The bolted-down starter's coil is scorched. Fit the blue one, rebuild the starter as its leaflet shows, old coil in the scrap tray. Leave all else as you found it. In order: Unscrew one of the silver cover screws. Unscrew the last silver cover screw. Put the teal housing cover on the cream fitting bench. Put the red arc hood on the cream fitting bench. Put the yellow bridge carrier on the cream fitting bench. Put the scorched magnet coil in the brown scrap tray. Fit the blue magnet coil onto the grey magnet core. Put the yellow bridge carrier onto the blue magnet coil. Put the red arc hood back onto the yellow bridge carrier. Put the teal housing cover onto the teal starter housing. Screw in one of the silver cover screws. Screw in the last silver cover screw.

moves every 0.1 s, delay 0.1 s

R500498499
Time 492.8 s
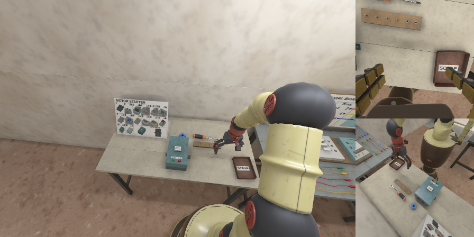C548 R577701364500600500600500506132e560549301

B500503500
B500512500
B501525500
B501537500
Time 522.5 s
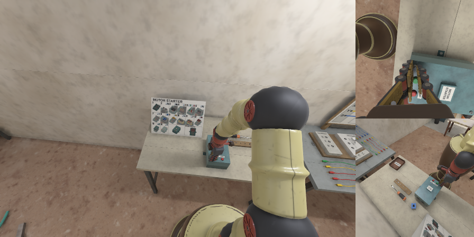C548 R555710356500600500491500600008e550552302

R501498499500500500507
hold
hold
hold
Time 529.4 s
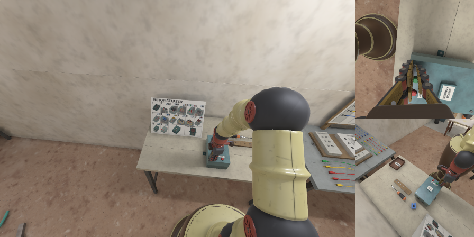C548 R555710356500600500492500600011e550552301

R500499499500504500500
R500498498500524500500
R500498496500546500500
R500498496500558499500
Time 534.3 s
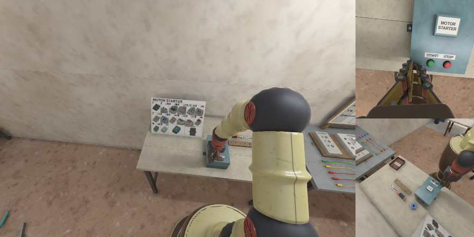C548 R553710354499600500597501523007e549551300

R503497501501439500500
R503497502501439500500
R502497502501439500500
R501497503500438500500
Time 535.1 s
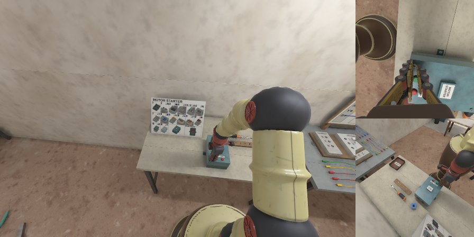C548 R555709356500600500492500600008e550551300

hold
R500499499500500500500
hold
R501499499
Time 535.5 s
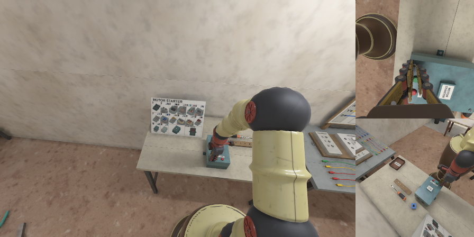C548 R555709356500600500492500600008e550551301

R501499499500500500510
R501499498500500500508
R500499499
hold
hold
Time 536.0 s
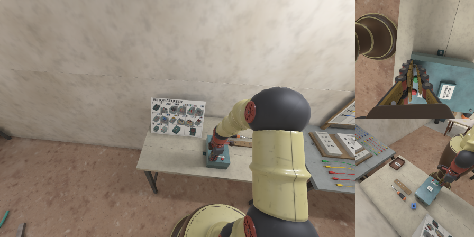C548 R555710356500600500492500600010e550551301

hold
hold
hold
R501492499500500500504
R501486500500503500500
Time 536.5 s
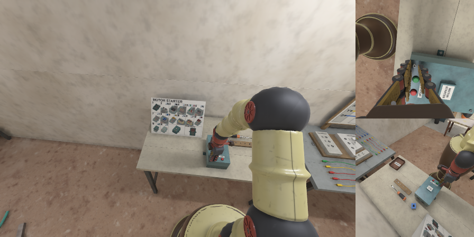C548 R555709356500600500492500600016e550551300

R504483504500517500500
R507485507500534500500
R511488514500549500500
R514492519500557500500
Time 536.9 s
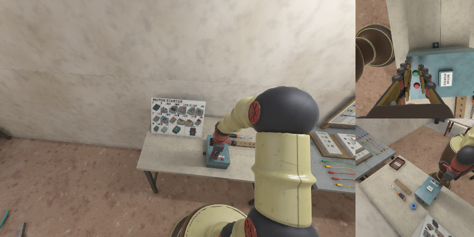C548 R557703360500600500533500594020e551549299

R516495522500561500500
R516497522500562500500
R516497522501561499500
R516498521500561499500
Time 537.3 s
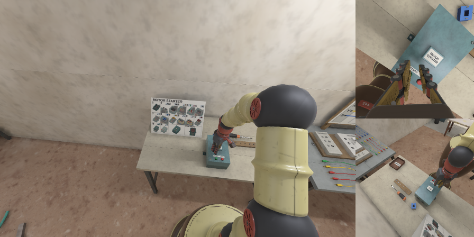C548 R563702369500600500593500536020e554551303

R516498521500562500500
R516499522501562500500
R516498522501561499500
R516498521500561499500
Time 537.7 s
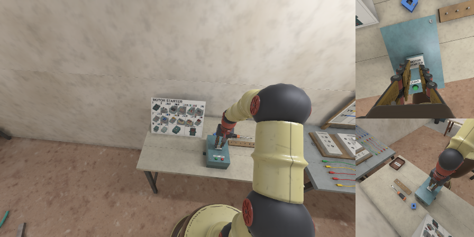C548 R570702378500600500587500451020e557555308

R515498521500561500500
R515499522501562499500
R516499522501562499500
R516499522501561499500
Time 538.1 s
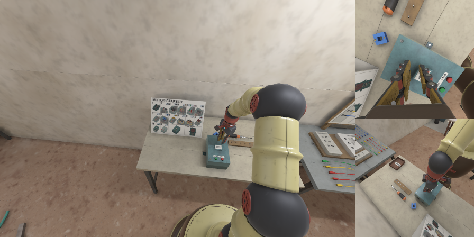C548 R576702387500600500519500402020e560559314

R515499521501561500500
R515500521500561500500
R515503520500560500500
R513506518500555499500
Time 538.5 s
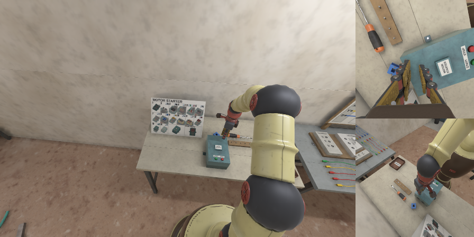C548 R583703396499600499438499422020e564564320

R508509512501543499500
R504509506501530499500
R501510501501516499500
R500509500
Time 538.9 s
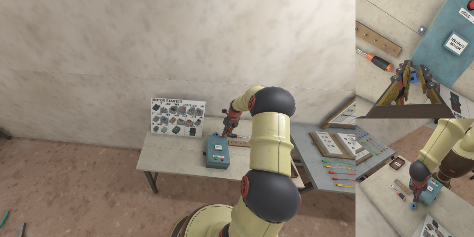C548 R585708399500600500409500458020e565568323

R499507499
R499504499
hold
hold
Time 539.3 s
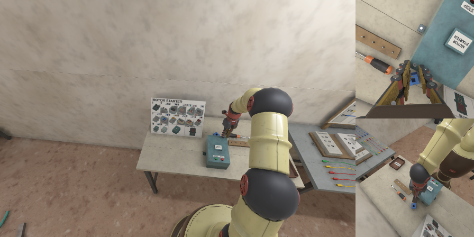C548 R585710400500600500409500458020e565569324

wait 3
R499499499
R498499499
hold
R499498498
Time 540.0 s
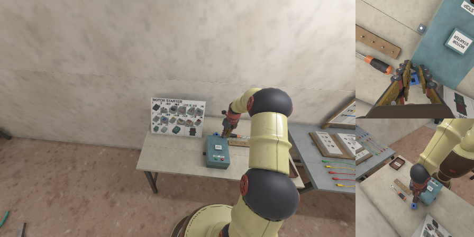C548 R585710400500600500409500458020e565569324

hold
hold
R500498498
R501498498500500501500
hold
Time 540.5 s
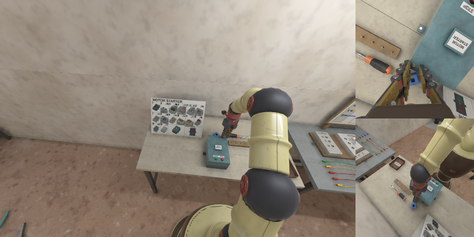C548 R585710399500600500409500458020e565569324

hold
hold
R499498498500500500480
hold
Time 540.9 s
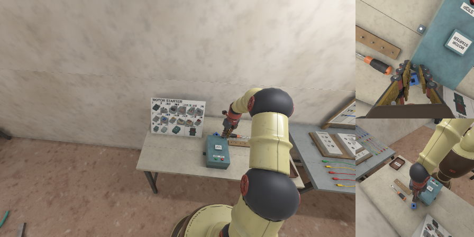C548 R585710399499600500409499458020e566569324

hold
R500499499
hold
hold
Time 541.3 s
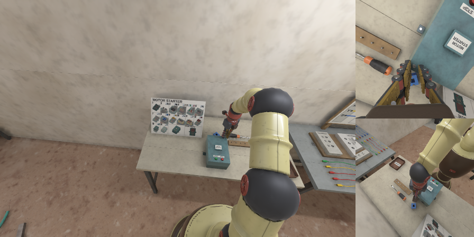C548 R585710399499600500409499458010e566569324

hold
hold
hold
hold
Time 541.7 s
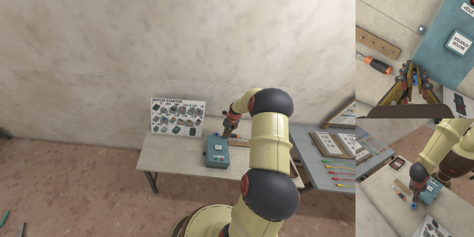C548 R585711399499600500409499458008e566569324

R498498499500487499500
R497498498500464499500
R497498497500446500500
R497498496500440501500
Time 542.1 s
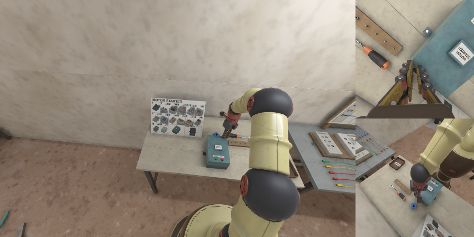C548 R585711399501600500435500424008e565569324

R497498495500439501500
R498498495500439501500
R499498495500439500500
R499498495499439500500
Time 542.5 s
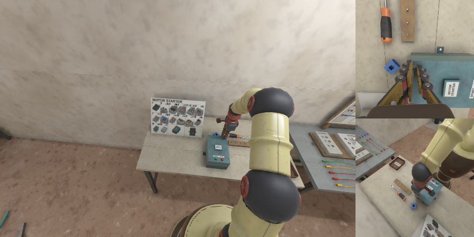C548 R584710397500600501515501401008e565568323

R500498495499439500500
R501498495499439500500
R502498495499439500500
R502498496499439500500
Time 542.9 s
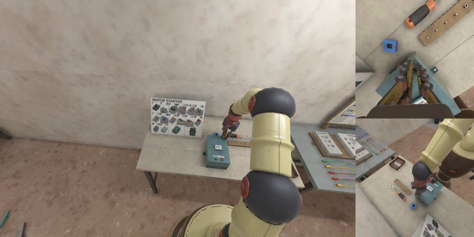C548 R585710396500600501585500448008e565568322

R503498496499439500500
R503498497499439500500
R503498498499439500500
R503498499499439500500
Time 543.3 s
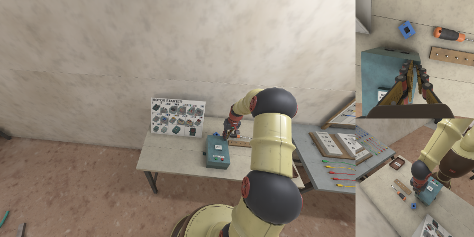C548 R587710396500600500595500531008e566568322

R503498499500439500500
R502498500500439500500
R502498501500439500500
R501498501500438499500
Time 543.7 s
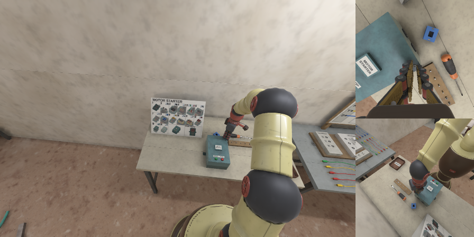C548 R588710397499600500538500592008e567568322

R500498502500438499500
R500498502500439500500
R499498502500439500500
R498498501500439500500
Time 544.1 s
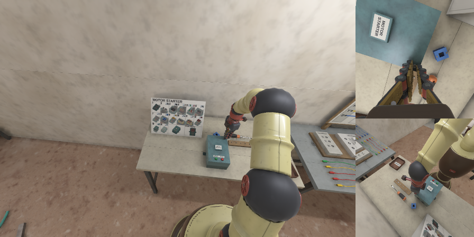C548 R588710398500600500454500589008e567569323

R498498501500452500500
R499498500500475500500
hold
hold
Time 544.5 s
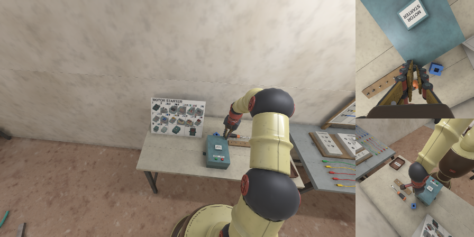C548 R587710399500600500421500561008e566569324

hold
R500498499500500500510
R500498499500500500507
hold
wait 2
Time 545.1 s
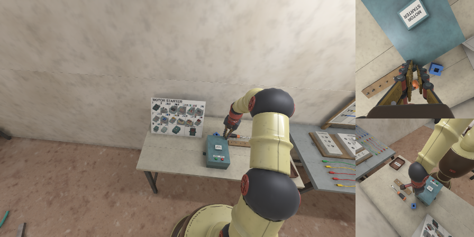C548 R587710399500600500421500561016e566569324

hold
R500499498501512500500
R501498497501535500500
R501498496500554500500
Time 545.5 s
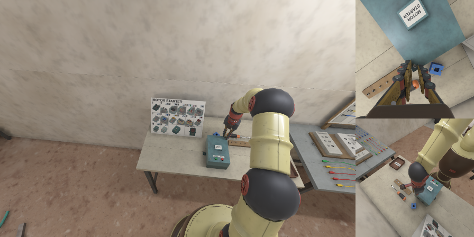C548 R588710399500600500428500570015e567569323

R501498496500561500500
R500499495500561500500
R499498495500561500500
R498498495500561499500
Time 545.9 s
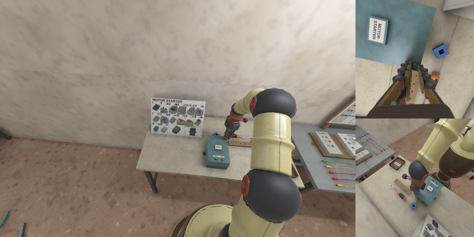C548 R588710397500600500505500600015e567568323

R498498496500561499500
R497498497500561500500
R497498497500561500500
R496498497500562500500
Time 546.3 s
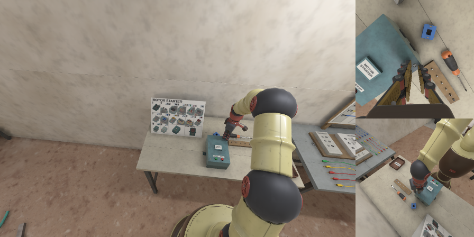C548 R587710396500600500579500561015e566568322

R496498498500562500500
R496498499500561500500
R496499499500561500500
R496499500500561500500
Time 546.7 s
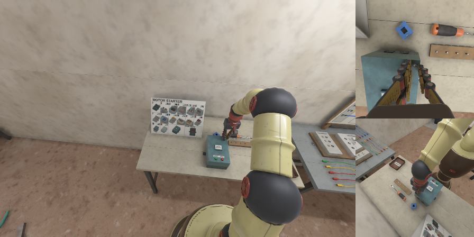C548 R586710396500600500598500479015e566568322

R496498501500561500500
R497498502500561500500
R498498502500561500500
R498498502500561500500
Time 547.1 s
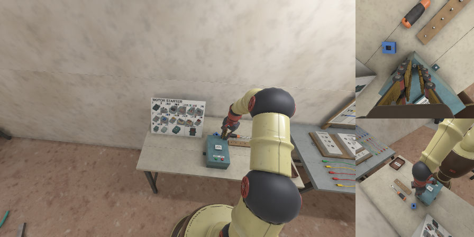C548 R585710397500600500547500412015e565568323

R499498503500561499500
R500498503500561499500
R501498502501561499500
R501498501501562500500
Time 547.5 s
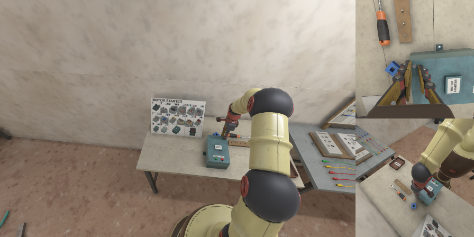C548 R585710398500600500464500407015e565569323

R501499501500562500500
R502499501500548500500
R501499500500525500500
hold
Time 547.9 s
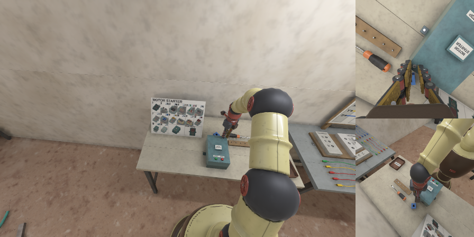C548 R586710399500600500410500457015e566569324

hold
hold
R499498499500500500485
hold
hold
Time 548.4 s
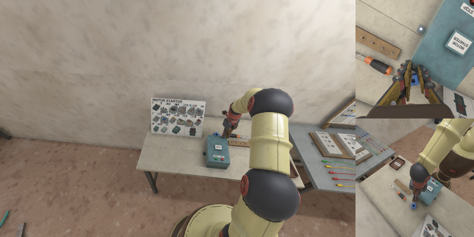C548 R585710399500600500409500459015e566569324

hold
hold
hold
hold
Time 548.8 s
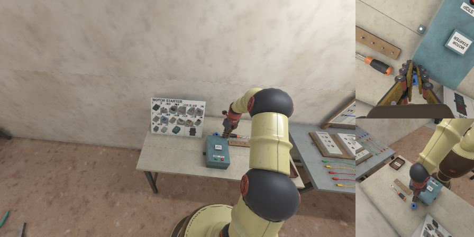C548 R585710399500600500409500459008e566569324

hold
R498498498500487500500
R497498497500464500500
R497498496500446500500
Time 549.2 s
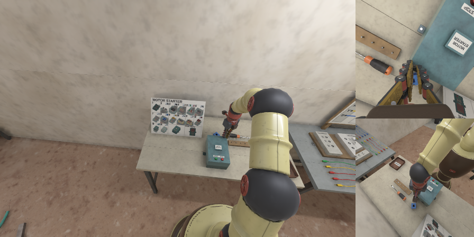C548 R585710399500600500415500448008e565569324

R497498495500440500500
R498498495500439500500
R498498495500439500500
R499498495499439500500
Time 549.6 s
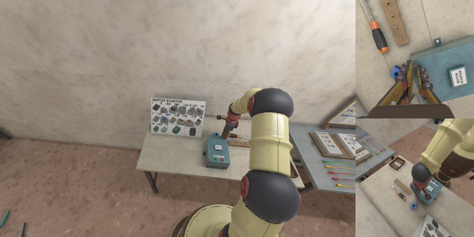C548 R585710398500600501483501401008e565568323

R500498495499439500500
R501498495499439500500
R501498495499439500500
R502498496499439500500
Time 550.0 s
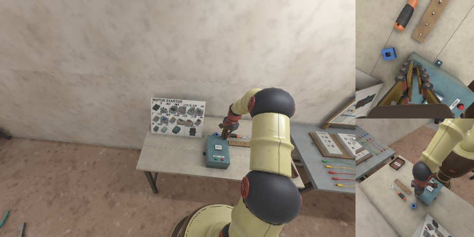C548 R585710396500600501564500423008e565568322

R502498496499439500500
R503498497499439500500
R503498498499439500500
R503498499499438500500
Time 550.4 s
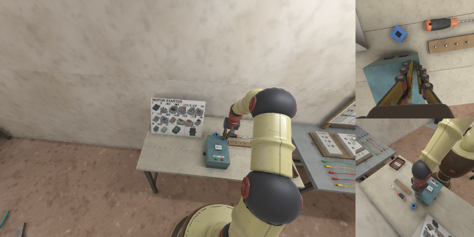C548 R586710396500600501600500499008e566568322

R502498499500438500500
R502498500500439500500
R502498501500439499500
R501498501500439499500
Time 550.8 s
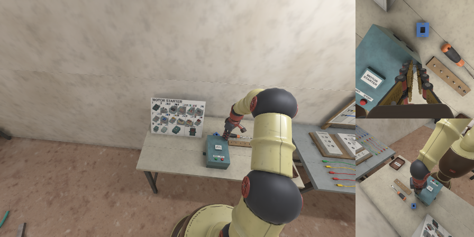C548 R587710396500600500566500575008e566568322

R500498501500439500500
R500498502500439500500
R499498502500439500500
R498498501500438500500
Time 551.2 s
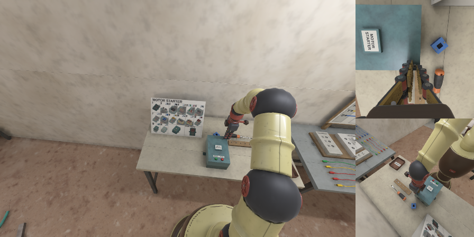C548 R588710398500600500485500599008e566569323

R497498501500438500500
R498498500500452500500
R498499499500475500500
hold
